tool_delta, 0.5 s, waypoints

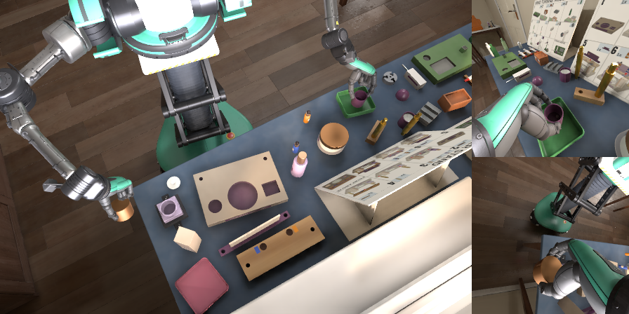R -380 911 258, 7 89 -46, 9 45 89, 51, tips 15 13 124, 24 79 125, 7 80 125, -10 43 56, -22 41 51. L 383 966 661, 4 87 -49, -100 0 -9, 24, tips 15 -19 124, 14 -71 125, 7 -45 63, -10 -42 56, -22 -41 51. Base. Camera 1026, -5 91 41, 100 5 0

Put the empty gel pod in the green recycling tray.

R500500500500500500485t502521497i499491499m500489497r500500500l501499501 L494501510500500500485t501483497i503518496m500500500r500500500l501500500 B500500500
